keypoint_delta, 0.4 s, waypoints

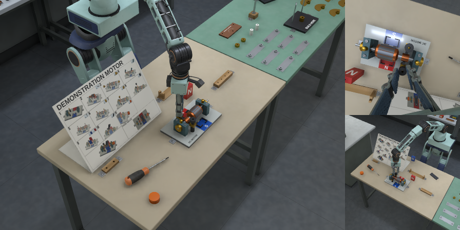R 30 1205 1242, 0 100 0, -13 0 -99, 24. Base. Camera 1301, 0 71 71, 100 0 0

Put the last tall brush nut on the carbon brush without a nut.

R500500500512500467488500533 B500500500
